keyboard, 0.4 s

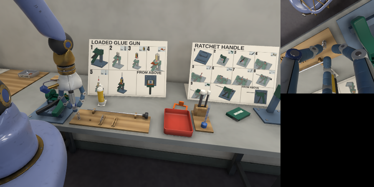R -259 377 539, -1 100 1, -38 -1 92, 21, tips 0 -19 147, 16 9 147, -16 9 146. Base. Camera 443, 1 50 86, 100 -2 0

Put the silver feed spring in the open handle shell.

> f1 s1 e1
